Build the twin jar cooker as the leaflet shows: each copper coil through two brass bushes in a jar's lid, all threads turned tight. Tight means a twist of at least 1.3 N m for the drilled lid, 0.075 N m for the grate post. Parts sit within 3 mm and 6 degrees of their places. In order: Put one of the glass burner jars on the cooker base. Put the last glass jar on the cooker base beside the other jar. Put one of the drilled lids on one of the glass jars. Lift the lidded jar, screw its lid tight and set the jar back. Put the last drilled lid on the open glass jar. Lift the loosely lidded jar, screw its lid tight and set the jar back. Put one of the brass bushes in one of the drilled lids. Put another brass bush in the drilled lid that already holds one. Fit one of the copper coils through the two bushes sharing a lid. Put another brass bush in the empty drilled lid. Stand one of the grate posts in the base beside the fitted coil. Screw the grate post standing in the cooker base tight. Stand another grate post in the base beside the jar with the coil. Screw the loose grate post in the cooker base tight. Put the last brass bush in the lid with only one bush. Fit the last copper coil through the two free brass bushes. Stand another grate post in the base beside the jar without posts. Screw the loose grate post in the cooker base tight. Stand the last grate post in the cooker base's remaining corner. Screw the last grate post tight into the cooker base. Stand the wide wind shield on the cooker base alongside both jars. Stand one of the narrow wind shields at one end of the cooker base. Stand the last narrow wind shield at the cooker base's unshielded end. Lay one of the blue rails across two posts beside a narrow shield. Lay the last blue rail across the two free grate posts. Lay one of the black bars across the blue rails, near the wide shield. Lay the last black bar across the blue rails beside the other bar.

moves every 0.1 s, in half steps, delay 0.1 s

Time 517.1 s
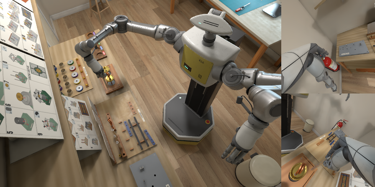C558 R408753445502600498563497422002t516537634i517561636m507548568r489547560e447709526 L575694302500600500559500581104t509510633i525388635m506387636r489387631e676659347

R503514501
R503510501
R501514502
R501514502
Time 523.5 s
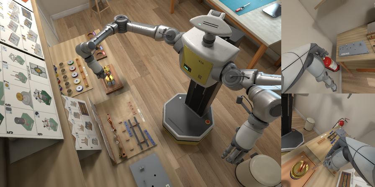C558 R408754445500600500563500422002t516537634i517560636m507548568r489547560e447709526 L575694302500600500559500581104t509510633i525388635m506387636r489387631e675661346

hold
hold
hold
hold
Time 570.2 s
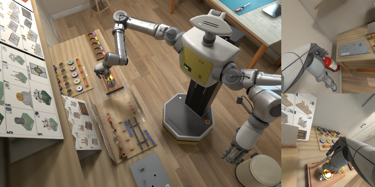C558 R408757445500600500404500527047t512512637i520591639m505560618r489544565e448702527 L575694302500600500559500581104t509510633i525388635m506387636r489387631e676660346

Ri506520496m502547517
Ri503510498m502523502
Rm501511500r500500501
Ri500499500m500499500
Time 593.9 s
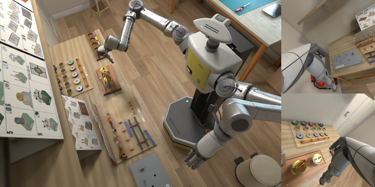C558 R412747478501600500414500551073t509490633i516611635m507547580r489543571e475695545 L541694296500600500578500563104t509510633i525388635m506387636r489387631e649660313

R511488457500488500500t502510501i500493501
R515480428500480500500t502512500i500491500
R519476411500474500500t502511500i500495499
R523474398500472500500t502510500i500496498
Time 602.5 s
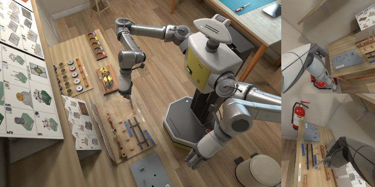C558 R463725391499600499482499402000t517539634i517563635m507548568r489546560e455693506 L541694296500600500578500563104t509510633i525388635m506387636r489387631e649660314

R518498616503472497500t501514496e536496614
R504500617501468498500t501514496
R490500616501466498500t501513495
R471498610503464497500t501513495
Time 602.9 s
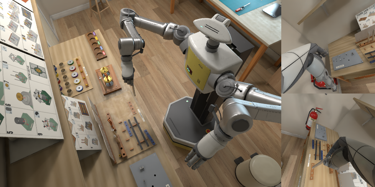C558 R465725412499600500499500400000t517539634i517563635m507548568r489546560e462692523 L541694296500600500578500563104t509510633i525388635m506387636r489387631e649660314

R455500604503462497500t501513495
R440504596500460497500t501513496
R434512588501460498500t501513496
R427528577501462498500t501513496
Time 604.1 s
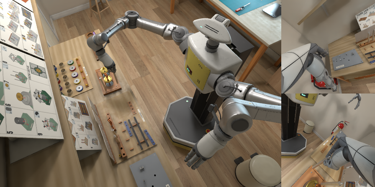C558 R426748452501600500562499421000t517539634i517563635m507548568r489546560e465708532 L540694296500600500578500563104t509510633i525388635m506387636r489387631e649660314

R496506502t501514495
Rt501514496
Rt501513496
Rt501513496
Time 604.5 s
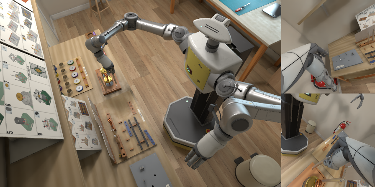C558 R425750452501600500563500423000t517539634i517563635m507548568r489546560e464708532 L541694296500600500578500563104t509510633i525388635m506387636r489387631e649660314

Rt501513495
Rt501514495
R503498500t501513495
Rt501513496
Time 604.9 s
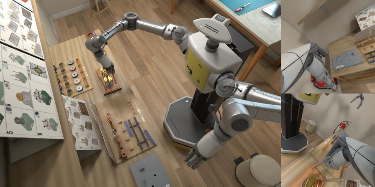C558 R425750452501600500563500422000t517540634i517563635m507548568r489546560e464708532 L541694296500600500578500563104t509510633i525388635m506387636r489387631e649660314

Rt501513496
Rt501513496
Rt501514495
R500502500499500502500t501514495
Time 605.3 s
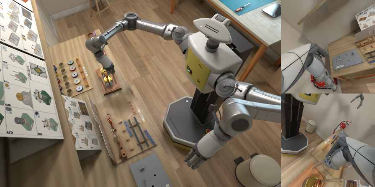C558 R425750452501600500563500422000t517539634i517563635m507548568r489546560e464709532 L541694296500600500578500563104t509510633i525388635m506387636r489387631e649660314

R498510499t501514495
R497516497t501513496
R497516500t501513496
R500512500t501513496
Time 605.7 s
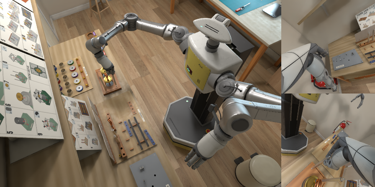C558 R424753451500600500563500422000t517539634i517563635m507548568r489546560e464710531 L541694296500600500578500563104t509510633i525388635m506387636r489387631e649660314

Rt501514495
Rt501514495
Rt501514495
Rt500513496
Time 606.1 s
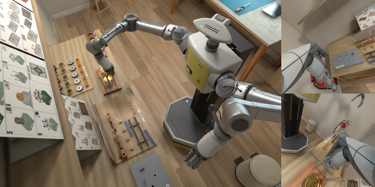C558 R424754451500600500563500422000t517540634i517563635m507548568r489546560e464711531 L541694296500600500578500563104t509510633i525388635m506387636r489387631e649660314

R503498503t500513496
Rt500513496
R503498503t501514495i502487496
R503500503t501514495
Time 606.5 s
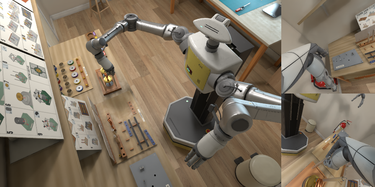C558 R424754451500600500563500422000t517539634i517563635m507548568r489546560e464710531 L541694296500600500578500563104t509510633i525388635m506387636r489387631e649660314

Rt500514495
R502502501t500513495
Rt500513496
R500502500t500513496
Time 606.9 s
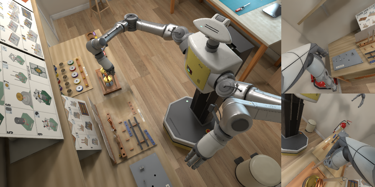C558 R424755452500600500563500422000t517540634i517564635m507548568r489546560e464711531 L541694296500600500578500563104t509510633i525388635m506387636r489387631e649660314

Rt500513496
R503502500t500513495
R504502501t500513495
R505504504t500513496
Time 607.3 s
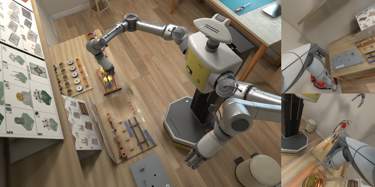C558 R424755451500600500563500422000t517540634i517564635m507548568r489546560e464711531 L541694296500600500578500563104t509510633i525388635m506387636r489387631e649660314

Rt500513496
R500504503t500513496
R499506502t500513496
R502508501t500513496
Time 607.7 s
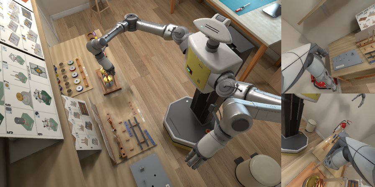C558 R424755452500600500563500422000t517540634i517564635m507548568r489546560e464711531 L541694296500600500578500563104t509510633i525388635m506387636r489387631e649660313

R502510501t500512496
R502512501t500512496
Rt500512496
Rt500513496i502486495
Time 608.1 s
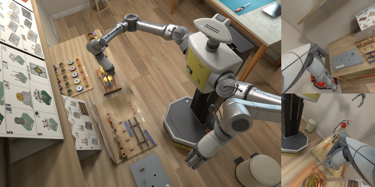C558 R424756451500600500563500423000t517540634i517563635m507548568r489546560e464711531 L541694296500600500578500563104t509510633i525388635m506387636r489387631e649660313

Rt500507498i501494498
Rt500508497i501492497
Rt499497502i499503502m499499512r500497511
Rt500499502i500501502
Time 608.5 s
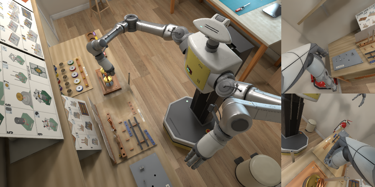C558 R424757451500600500563500422000t518545633i518557634m507548569r489546560e464712532 L541694296500600500578500563104t509510633i525388635m506387636r489387631e649660314

R502500501t500501501i500499501
Ri500496500
Rt501505498i501494498
Rt501511496i502489496m500500497r500501497
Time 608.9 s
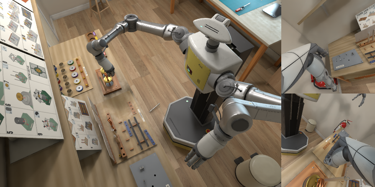C558 R424757451500600500563500422000t517544634i518558636m506547580r489543571e464712532 L541694296500600500578500563104t509510633i525388635m506387636r489387631e649660314

Rt501510497i502491497r500500497
Rt500504499i500496499m500500497r500500497
Rm500500497r500500497
Ri501496499m501500497
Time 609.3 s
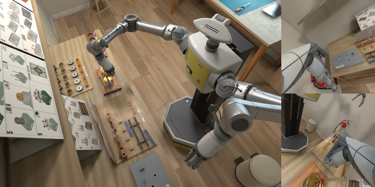C558 R424757452500600500563500422000t518545634i518557636m506547577r489544568e464712532 L541694296500600500578500563104t509510633i525388635m506387636r489387631e649660314

R502484501t500501499i500499499
R502460501t499493500i500507500m500500502r500500502
R502436501t497485500i498515500m500500505r500500505
R504418501t497484500i498516500m500500506r500500505e498462493
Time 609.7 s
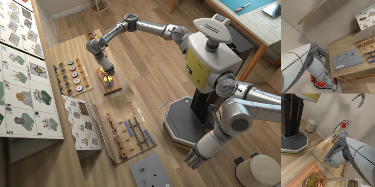C558 R424752452500600500563500422000t517541634i518561636m507547576r489544567e464709531 L540694296500600500578500563104t509510633i525388635m506387636r489387631e649660314

R503420500m500500502
R502436501m500500501
R502462501i500501500
hold
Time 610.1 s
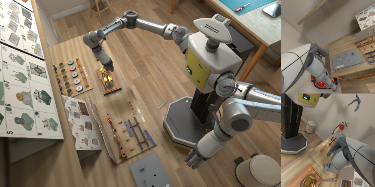C558 R424738451500600500563500422017t515527634i516574636m507547580r489544571e464703530 L541694296500600500578500563104t509510633i525388635m506387636r489387631e649660314

hold
hold
hold
B497499500
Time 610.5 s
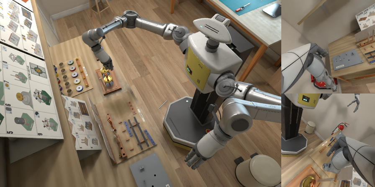C558 R424737452500600500563500422018t515527634i516574636m507547580r489544571e464703530 L541694296500600500578500563104t509510633i525388635m506387636r489387631e649660314

B490498500
B481496500
B470493500
B461491500
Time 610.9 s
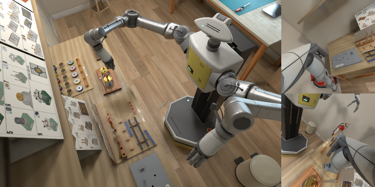C558 R428737454500600500563500423018t515527634i516574636m507547580r489544571e467703533 L544695299500600500578499563104t509510633i525388635m506387636r489387631e653660316

B452489500
B445488500
B438486500
Rt500501500 B434485500
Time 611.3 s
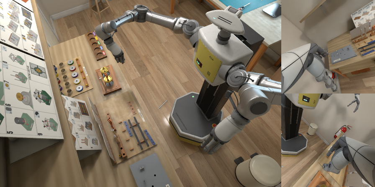C558 R448737469500600500563500422018t515527634i516574636m507547580r489544571e488703548 L564694314500600500578500563104t509510633i525388635m506387636r489387631e673660332

B431484500
B430485500
B429484500
B431485500
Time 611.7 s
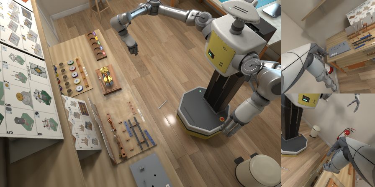C558 R472737487500600500563500422017t515528634i516574636m507547580r489544571e511703565 L588694332500600500578500563104t509510633i525388635m506387636r489387631e697660349

B434485500
B439486499
B444487500
B451489500
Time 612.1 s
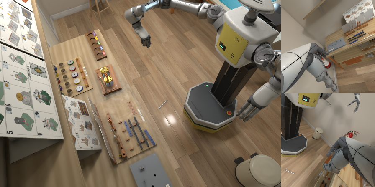C558 R490737501500600500563500422017t515528634i516574636m507547580r489544571e527703578 L607694346500600500578500563104t509510633i525388635m506387636r489387631e713660361

B459491500
R501498498 B469493500
B480496500
B490498500
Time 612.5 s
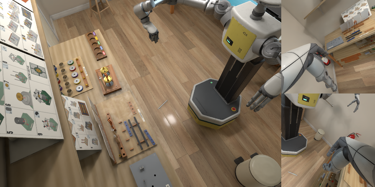C558 R504736511500600500563500422017t515528634i516574636m507547580r489544571e543703589 L620694356500600500578500563104t509510633i525388635m506387636r489387631e728660372

hold
hold
hold
hold
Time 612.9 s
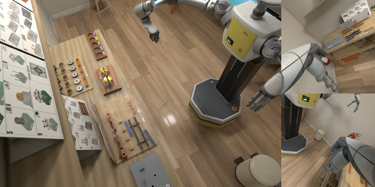C558 R504737511500600500563500422017t515528634i516574636m507547580r489544571e544703590 L620695355500600500578500563104t509510633i525388635m506387636r489387631e729660373

hold
hold
hold
hold
